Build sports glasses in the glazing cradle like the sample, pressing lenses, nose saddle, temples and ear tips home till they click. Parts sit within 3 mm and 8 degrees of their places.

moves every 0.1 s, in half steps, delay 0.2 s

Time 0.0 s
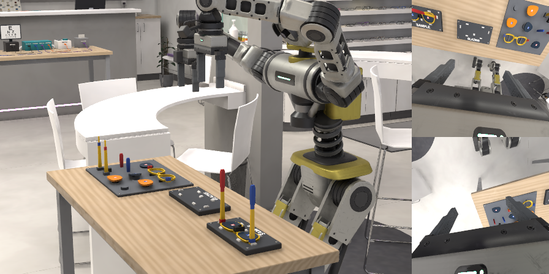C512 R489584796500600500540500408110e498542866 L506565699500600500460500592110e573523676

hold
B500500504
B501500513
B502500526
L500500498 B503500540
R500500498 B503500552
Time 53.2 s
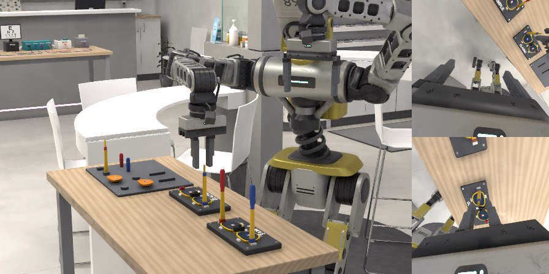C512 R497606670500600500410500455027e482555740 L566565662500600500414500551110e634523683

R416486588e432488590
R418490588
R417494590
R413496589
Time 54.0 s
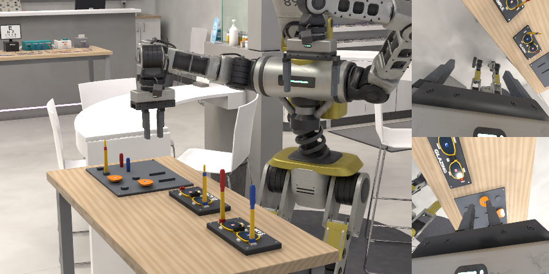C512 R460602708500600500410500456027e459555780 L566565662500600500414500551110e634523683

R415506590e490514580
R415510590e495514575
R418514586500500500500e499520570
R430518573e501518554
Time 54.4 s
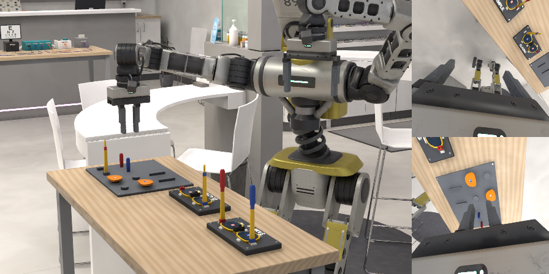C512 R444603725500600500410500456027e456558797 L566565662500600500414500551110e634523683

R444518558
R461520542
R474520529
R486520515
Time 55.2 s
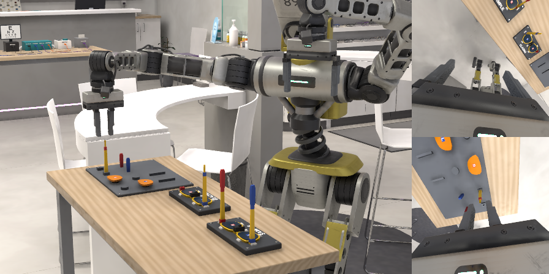C512 R428610742500600500410500455027e457563808 L566565662500600500414500551110e634523683

hold
hold
R502518500
R502538500
R502552500500502500500
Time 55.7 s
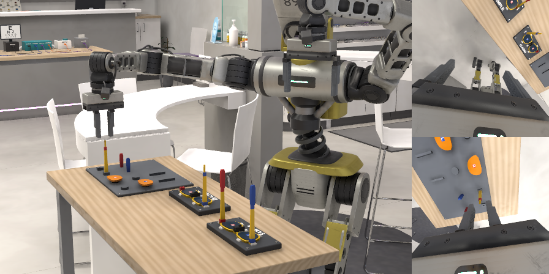C512 R428611742500600500411500455027e457564808 L566565662500600500414500551110e634523683

R500556500
R500550500
R500538500
R500526500
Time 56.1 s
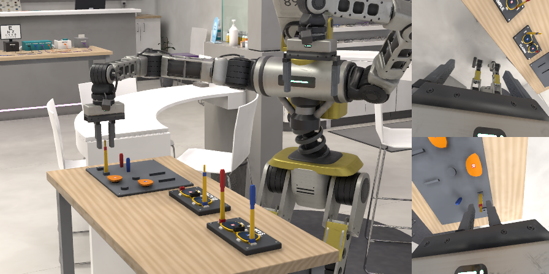C512 R428623742500600500410500455027e456566808 L566565662500600500414500551110e634523683

R500516500
R500508500
R500504500
hold
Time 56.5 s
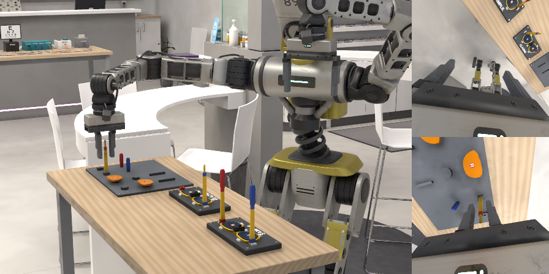C512 R428627742500600500410500456027e456567808 L566565662500600500414500551110e634523683

hold
hold
R500500500500500500474
hold
hold
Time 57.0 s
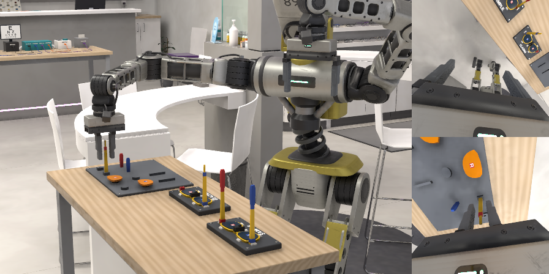C512 R428627742500600500410500456027e456567808 L566565662500600500414500551110e634523683

hold
hold
hold
R500478500
R505458497
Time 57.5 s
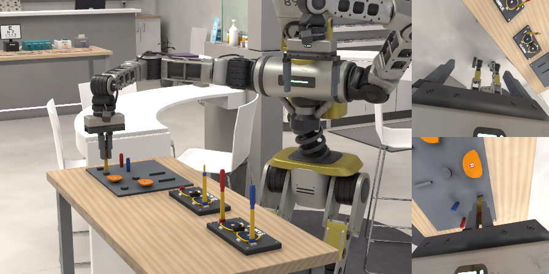C512 R428627742500600500410500455008e456567808 L566565662500600500414500551110e634523683

R531448475
R562450450e497478470
R581462434e497474456
R591478428
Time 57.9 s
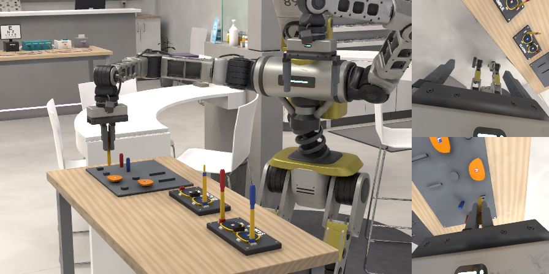C512 R437616735500600500410500456008e456564806 L566565662500600500414500551110e634523683

R593490427
R595494425
R596498423
R594500423e511484418
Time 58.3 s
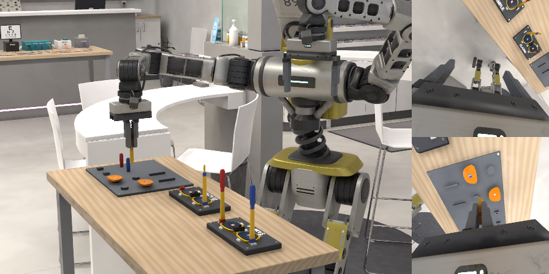C512 R457614719500600500410500456008e456561793 L566565662500600500414500551110e634523683

R593504425e516480420
R591506428
R578508437
R562510450
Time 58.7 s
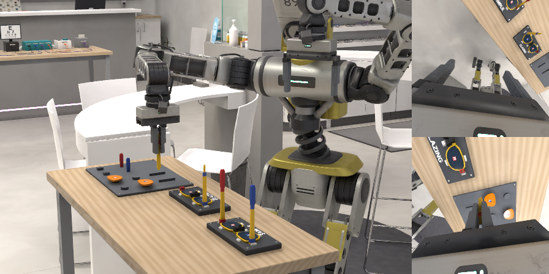C512 R474615705500600500410500456008e459557775 L566565662500600500414500551110e634523683

R547514462
R532514473
R516516486
R505514495
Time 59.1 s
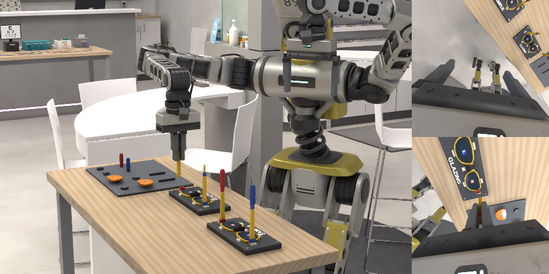C512 R486618696500600500410500456008e463558765 L566565662500600500414500551110e634523683

R502510500
hold
hold
hold
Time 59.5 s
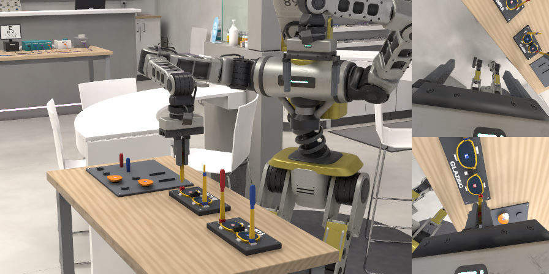C512 R486619696500600500410500456008e463559764 L566565662500600500414500551110e634523683

R498510500
R498520500
R498522500
R500520500
R500520500
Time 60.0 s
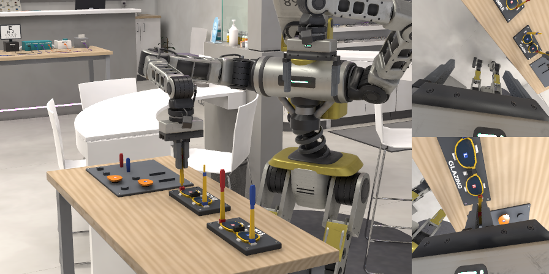C512 R486623696500600500410500456008e463560764 L566565662500600500414500551110e634523683

R500524500
R500526500
R500534500
R500534500
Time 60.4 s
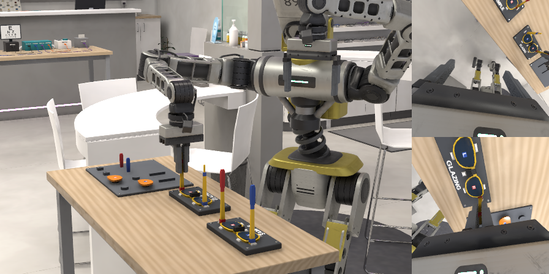C512 R486625696500600499410499456008e463561764 L566565662500600500414500551110e634523683

hold
R500524502
R500514502
R500508500
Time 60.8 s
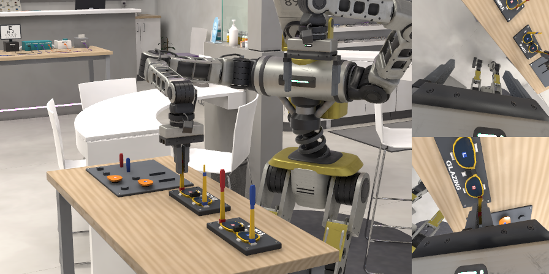C512 R486625696500600499410499456008e463561763 L566565662500600500414500551110e634523683

R500502500
hold
hold
R500502500502500500519
hold
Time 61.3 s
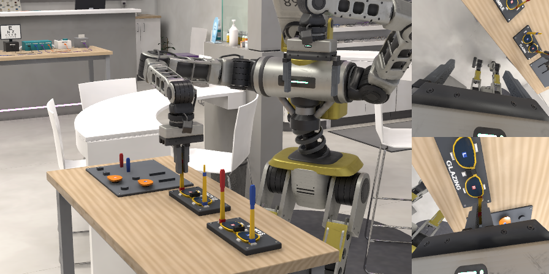C512 R486625696500600500410500456008e463561764 L566565662500600500414500551110e634523683

hold
hold
hold
hold
R500478500
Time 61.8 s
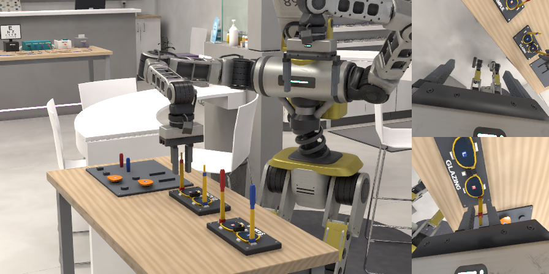C512 R486625696500600501410500455027e463561763 L566565662500600500414500551110e634523683

R497452503
R490430514
R476424531e489466543
R451448562e477478573
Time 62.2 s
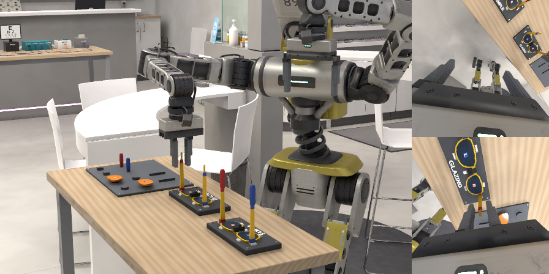C512 R485616697500600501410500456027e463558765 L566565662500600500414500551110e634523683

R430484588500500500500e469502599
R423506600e470520610
R421512602e480522612
R421516600500498500500
